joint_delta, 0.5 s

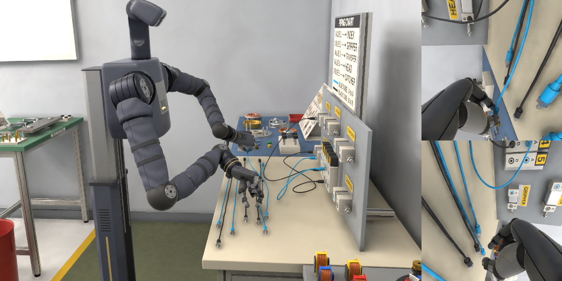R joints 19 22 -56 112 -37 -109 26, 449 -207 49, 4 -77 -64, 100 -1 7, 8, tips 15 30 124, 15 63 126, 7 44 73, -10 40 66, -22 39 59. L joints 54 67 -101 124 -5 -95 64, 416 415 53, 5 77 -64, -100 0 -7, 0, tips 13 -36 125, 16 -58 127, 6 -44 65, -10 -42 58, -22 -41 53. Torso joints 771. Base. Camera 473 -1475 604, -12 96 -26, 99 11 -3

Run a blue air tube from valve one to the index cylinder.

R522446547404495561482501t500500500i500500500m500500500r500500500l500500500 L500500500501500500500499t502491497i501510497m500500499r500500499l500500500 B500500500
